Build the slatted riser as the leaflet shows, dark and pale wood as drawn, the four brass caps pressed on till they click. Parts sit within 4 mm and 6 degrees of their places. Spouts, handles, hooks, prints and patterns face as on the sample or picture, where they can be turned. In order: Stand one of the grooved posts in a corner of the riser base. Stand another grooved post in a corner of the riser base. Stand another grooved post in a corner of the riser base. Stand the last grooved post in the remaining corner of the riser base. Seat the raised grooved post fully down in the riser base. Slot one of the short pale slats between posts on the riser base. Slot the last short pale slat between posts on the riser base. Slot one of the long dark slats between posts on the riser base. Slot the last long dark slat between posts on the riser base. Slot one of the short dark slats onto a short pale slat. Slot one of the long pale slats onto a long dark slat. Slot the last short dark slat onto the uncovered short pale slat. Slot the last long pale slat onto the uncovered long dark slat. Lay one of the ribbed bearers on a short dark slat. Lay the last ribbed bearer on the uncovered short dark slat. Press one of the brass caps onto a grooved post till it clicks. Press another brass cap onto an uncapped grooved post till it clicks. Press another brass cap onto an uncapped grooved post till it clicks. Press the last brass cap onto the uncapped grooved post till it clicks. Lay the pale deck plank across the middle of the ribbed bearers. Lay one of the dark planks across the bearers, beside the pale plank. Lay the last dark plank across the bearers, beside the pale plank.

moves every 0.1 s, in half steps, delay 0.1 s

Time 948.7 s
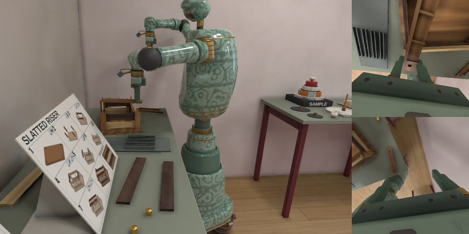C518 R452532693500600499500501600110e511476735 L449579563500600500495500600034e474519494

L489496487499470502500
L493506492499478502500
L497514494500488500500
L499512497500494500500
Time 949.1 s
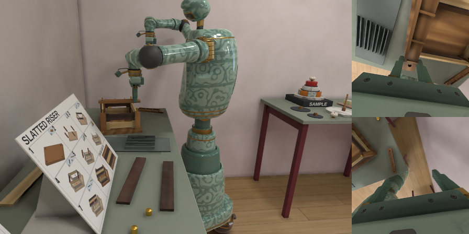C518 R452532693500600499500501600110e511476735 L447579560499600500473500596034e475517493

L500506500
hold
hold
hold
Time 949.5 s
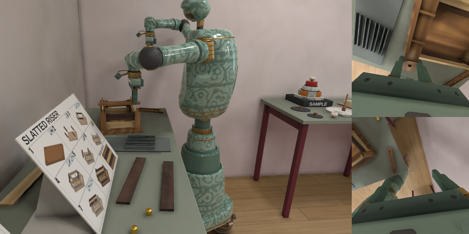C518 R452532693500600499500501600110e511476735 L447581560500600500470500595034e475518493

L503510499
L503520499
L503524499
L502524501
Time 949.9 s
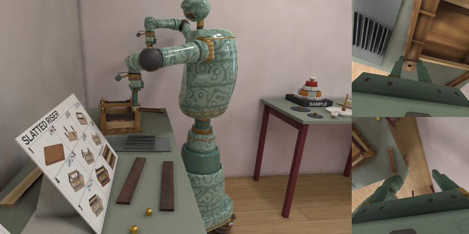C518 R452532693500600499500501600110e511476735 L447584560500600500470500595034e475519493

L500520500
L500514500
L503510499
hold
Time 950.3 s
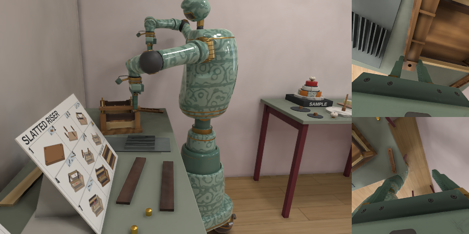C518 R453532693500600499500501600110e511476735 L447587560499600500470500595034e475522493

hold
hold
L502498501
L502496501
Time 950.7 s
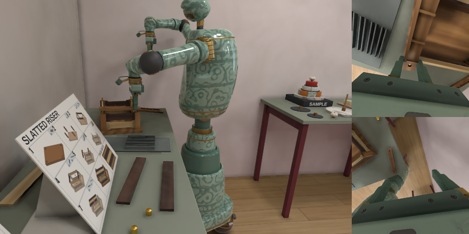C518 R453532693500600499500501600110e511476735 L447588559499600500470500595034e475522493

hold
L502500501
hold
L503502499
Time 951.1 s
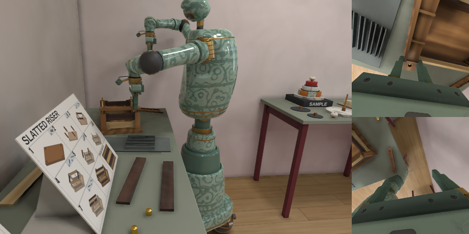C518 R453532693500600499500501600110e511476735 L447588560499600500470500595034e475522493

hold
L502500501
hold
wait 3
L502504501503500495500
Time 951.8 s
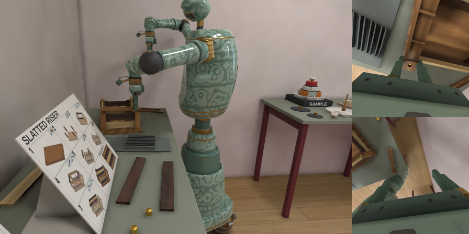C518 R452532693500600499500501600110e511476735 L447588560500600500470500595034e475522493

L502510501504500489500
L503514499
L501514498
L500510500500502500500
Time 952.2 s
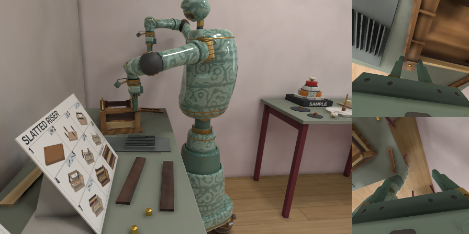C518 R452532693500600499500501600110e511476735 L447590560505600502470500595034e475524493

L500506500501500498524
hold
hold
hold
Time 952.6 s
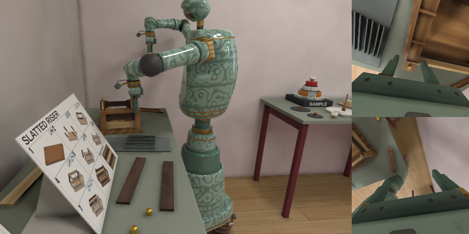C518 R452532693500600499500501600110e511476735 L447592560505600502470500595058e475525494

hold
hold
hold
L500490500497500505500
L498478499496500511500
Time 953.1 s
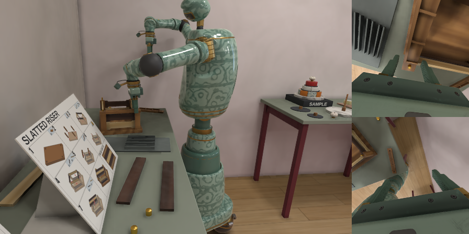C518 R452532693500600499500501600110e511476735 L447592560505600502470500595058e475525494

L498464499
L501458498
L500464500
L500476500
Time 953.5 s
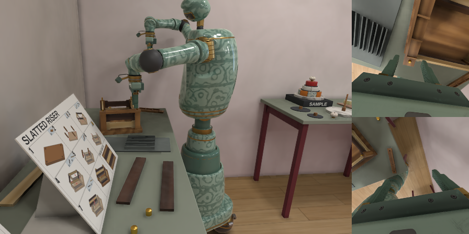C518 R453532693500600499500501600110e511476735 L447584560500600500470500595058e475521493

L500486500
L500492500
hold
hold
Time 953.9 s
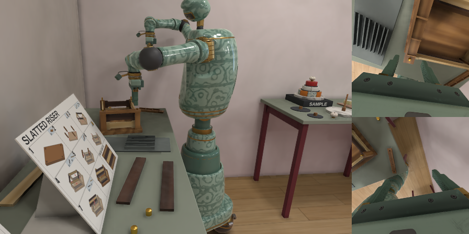C518 R452532693500600499500501600110e511476735 L447581560500600500470500595058e475518493

hold
B500500495
B500501488
B500502478
B499503470
B499504461
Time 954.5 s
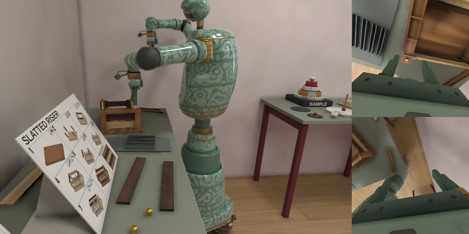C518 R455532696500600499503501600110e515476736 L445582563500600500473500596058e471518495

B499505453
B499506446
B499506439
B499506433
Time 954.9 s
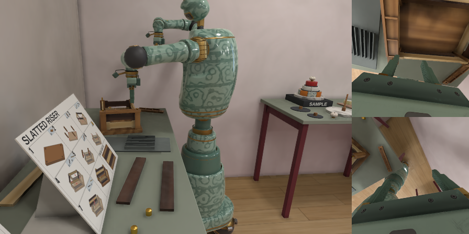C518 R469532705500600499517501599110e534476736 L440582574500600500487500599058e457518503

B499507428
B499508424
B499508420
B499508418
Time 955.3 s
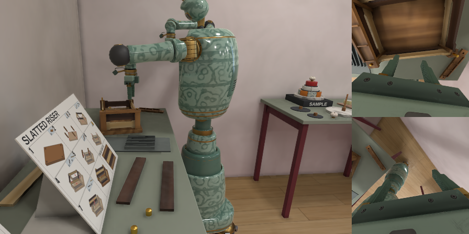C518 R491532715500600499537501593110e561476733 L436582594500600500508500600058e437518521

B499508418
B498508418
B498508419
B499508421
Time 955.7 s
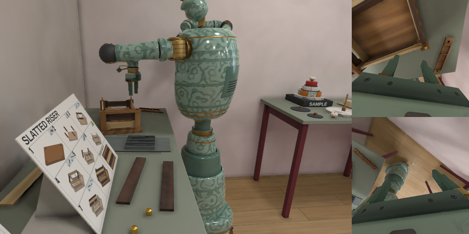C518 R520532722500600499559501581110e592476721 L436582617500600500532500595058e420518546

B499508423
B499507426
B499507431
B499506437
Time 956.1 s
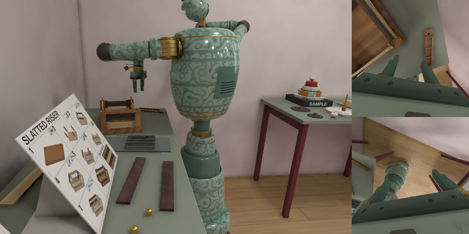C518 R547532721500600499576501565110e617476703 L442582638500600500553500585058e409518573

B499506443
B499505451
B499504459
B500503467
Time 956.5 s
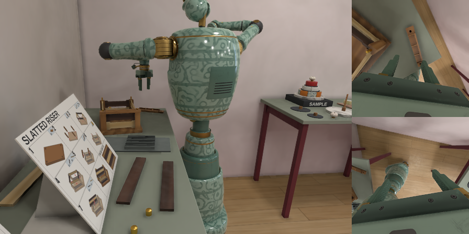C518 R567532716499600499586501551110e633476687 L449582652500600500567500574058e406518594

B500502475
B500501484
hold
hold
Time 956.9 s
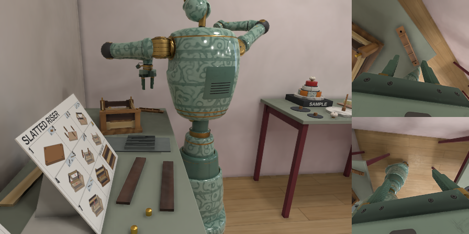C518 R575532713499600499590501544110e639476678 L453582659500600500573500569058e405518604

hold
hold
hold
L502502499500494500500
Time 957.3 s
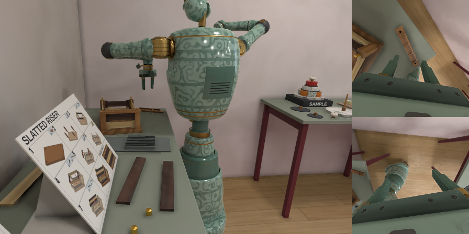C518 R575532713499600499590501544110e639476678 L453582659500600500573500569058e405518605

L502506496500488500500
L503518493500478500500
L504528492500470500500
L504536492500464500500
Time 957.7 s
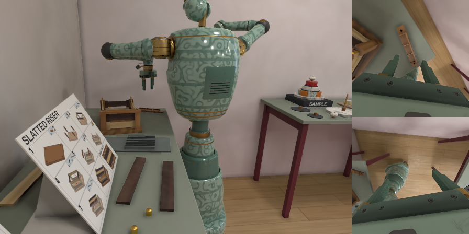C518 R576532713499600499590501544110e639476678 L453584658500600500566500575058e405519604

L504540492500462500500
L503540491500462500500
L504538492500462500500
L504536492500464500500
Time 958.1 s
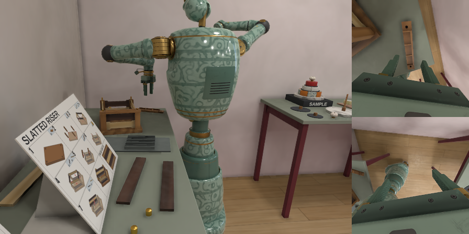C518 R576532713499600499590501544110e639476678 L454592657500600500543500590058e406523604

L504534492500468500500
L503530493502474499500
L502524496503482501500
L501514497
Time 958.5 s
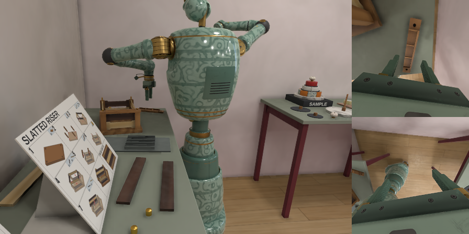C518 R576532713499600499590501544110e639476678 L455599656500600500520500598058e406527604

L501506497500498500500
hold
L500502500
hold
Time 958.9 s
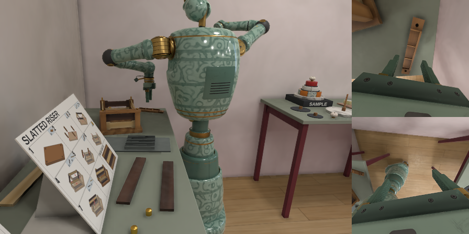C518 R576532713499600499590501544110e639476678 L455602655500600500516500599058e406528604

hold
hold
L502514499
L500532500
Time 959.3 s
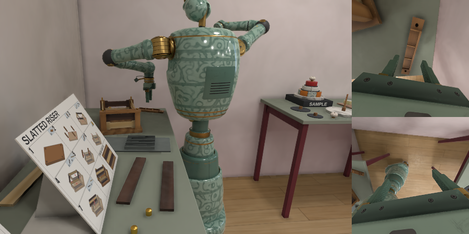C518 R576532713499600499590501544110e639476678 L455602656500600501516499599058e407528604

L500552500
L502566499
L502562499
L499546498
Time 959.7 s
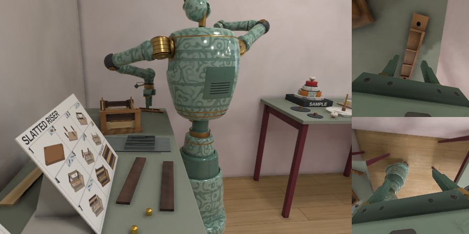C518 R576532713499600499590501544110e639476678 L455614655500600500516500599058e408534605

L499524498
L500510500
hold
hold
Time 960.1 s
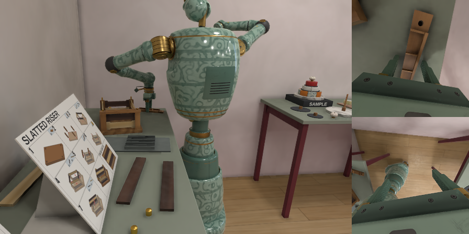C518 R576532713499600499590501544110e639476678 L455619656500600500516500599058e410538605

L502500499500500500460
L500500500500500500460
L500500500500500500460
L500498500500500500466
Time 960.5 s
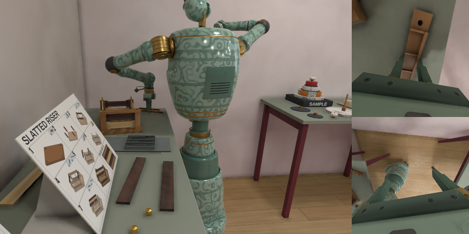C518 R576532713499600499590501544110e639476678 L455619656500600500516500599034e410538605

hold
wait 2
L500484500
L500466500
L502438499
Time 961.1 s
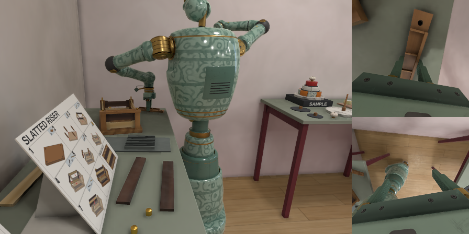C518 R576532713499600499590501544110e639476678 L455617656500600500517500599034e410537605

L499414498
L491400494498496501500
L482402484498494501500
L457422466500488500500
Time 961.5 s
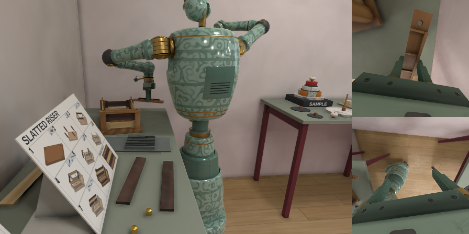C518 R576532713499600499590501544110e639476678 L454599655500600501515500599034e406528603

L436442449500482500500
L423458436497478499500
L419468434497476499500
L419470434498474501500
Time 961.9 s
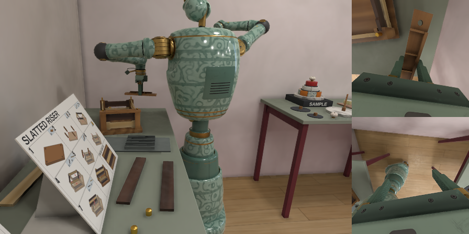C518 R575532712499600499590501544110e639476678 L440587644500600500502500600034e401519587

L419472434498476501500
L418472433500476500500
L419472434500476500500
L425476440498478501500
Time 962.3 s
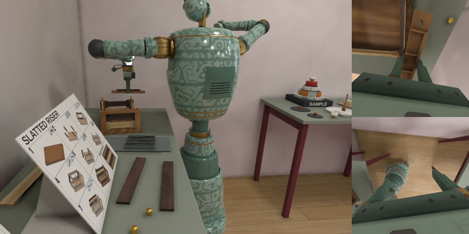C518 R576532713499600499590501544110e639476678 L423581630500600501483499599034e402514563

L433482449498480501500
L452494462498486501500
L469506475498490501500
L485508489
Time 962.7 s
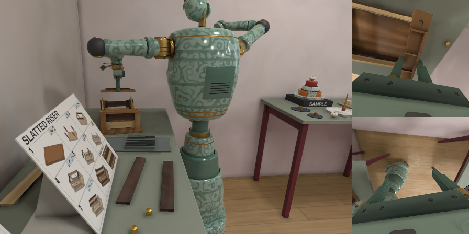C518 R576532712499600499590501544110e639476678 L410579620500600500471500596034e406512549

L495506496
hold
hold
hold
L500508500
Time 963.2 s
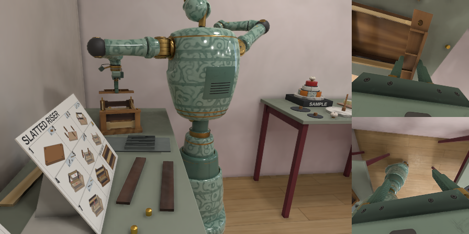C518 R576532713499600499590501544110e639476678 L409580619500600500470500595034e407512548

L498518501502500499500
L500526500
L499528498
L502522499
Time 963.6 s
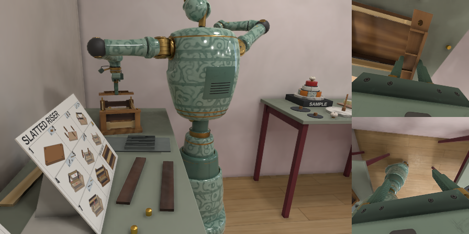C518 R576532713499600499590501544110e639476678 L409584619500600500470500595034e406513548

L502514499
L502508499
L500504500
hold
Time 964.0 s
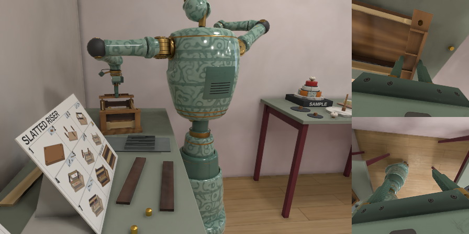C518 R576532713499600499590501544110e639476678 L409588619500600500470500595034e406513549

hold
hold
L500506500
L502512499
L501514497
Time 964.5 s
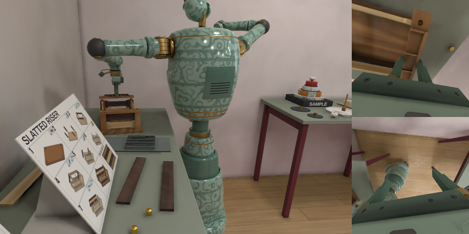C518 R576532712499600499590501544110e639476678 L409588619500600500470500595034e406513549

L500512500
L500508500
L500506500500500500524
hold
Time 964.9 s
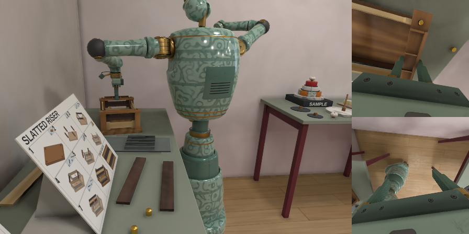C518 R576532712499600499590501544110e639476678 L409591619500600500470500595034e406514550

hold
hold
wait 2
L500482500
L496464501501502502500
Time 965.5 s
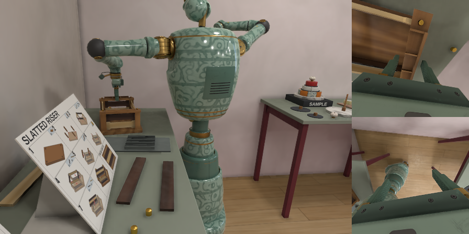C518 R576532712499600499590501544110e639476678 L409592619501600500470500595058e406514550

L475446502501504502500
L450442505500506500500
L419468509499510498500
L400502513498512501500
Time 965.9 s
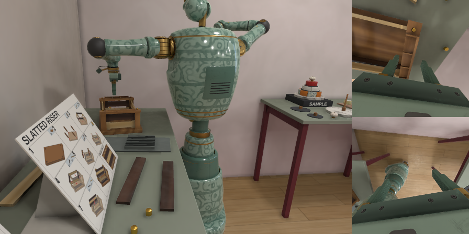C518 R576532712499600499590501544110e639476678 L403582620500600501473499596058e406512548

L391518514498512501500
L388522513500514500484
L390522512501514502500
L391522514499514503500e485506559
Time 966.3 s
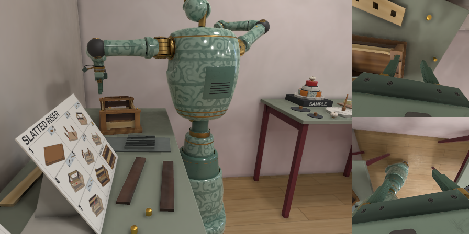C518 R575532713499600499590501544110e639476678 L381584623501600500482500598042e404514555

L389526515499514503500
L394532514499512503500
L419556509499510503500
L450570505
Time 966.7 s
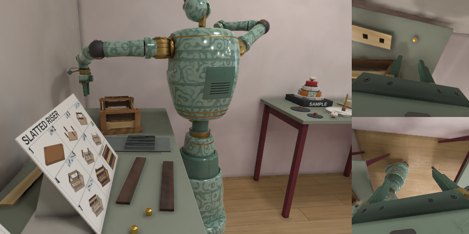C518 R576532713499600500590501544110e639476678 L358589626501600500491500600042e401516570

L474566501499504503500
L492550498
L499528498
L500512500
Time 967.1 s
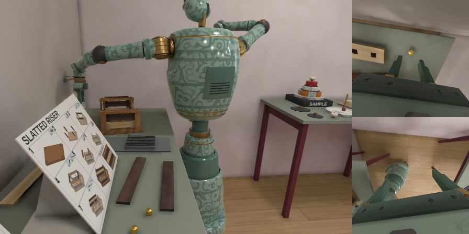C518 R575532713499600499590501544110e639476678 L351602627501600500495500600042e401523580

L500504500
hold
hold
L500512500
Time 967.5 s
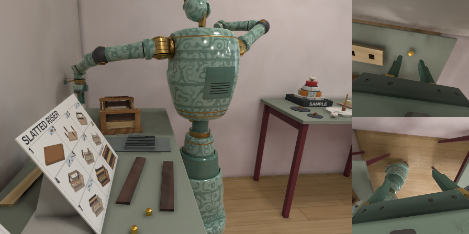C518 R576532713499600499590501544110e639476678 L351604627500600500495500600042e401524581

L500526500503500501500
L501544502
L501554502
L500546500
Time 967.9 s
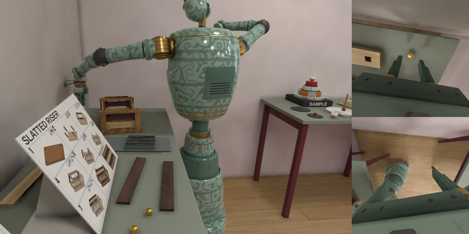C518 R576532712499600499590501544110e639476678 L351609627500600501495499600042e402527582

L500532500
L500518500
L500508500
L500502500
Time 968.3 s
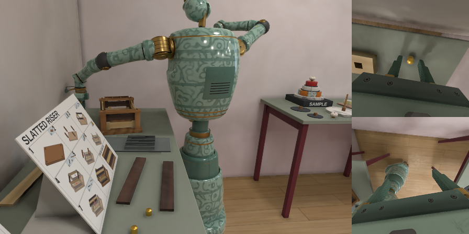C518 R576532713499600499590501544110e639476678 L351617627500600501495499600042e403531586

hold
hold
L500498500500498500460
L500498500500498500460
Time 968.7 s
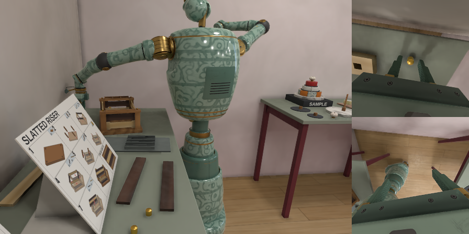C518 R576532713499600499590501544110e639476678 L351618628500600501495499600042e403532587

L500500500500500500460
L502500499
hold
hold
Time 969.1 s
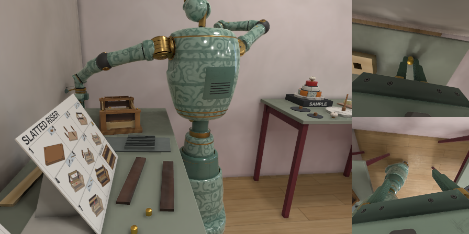C518 R576532713499600499590501544110e639476678 L351618628500600501494499600016e403532587

hold
hold
L500486500
L502468499
L509440496
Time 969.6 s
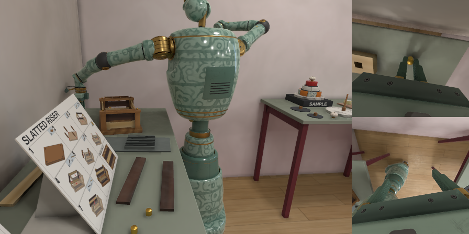C518 R575532713500600499590501544110e639476678 L351616628500600501494499600016e403531586

L523422491
L544416482
L564422476
L575430471
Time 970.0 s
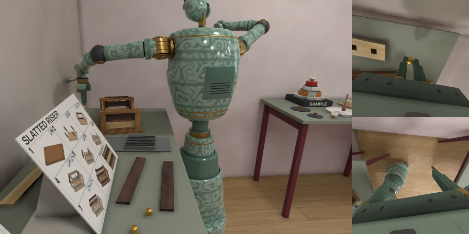C518 R575532713500600499590501544110e639476678 L358600625499600501494499600016e401522573

L579434470
L581436469
L581436469
L573442472
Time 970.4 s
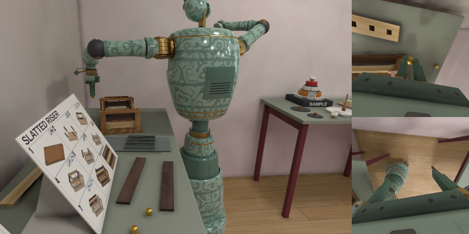C518 R575532713500600499590501544110e639476678 L374586619499600501494499600016e404514555

L565450475
L551464482
L537476487
L519490492
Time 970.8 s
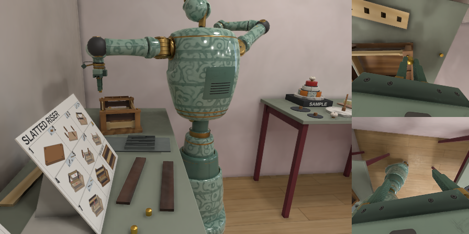C518 R576532712500600499590501544110e639476678 L387577614499600501494499600016e408511545

L508498497
L502502499
hold
hold
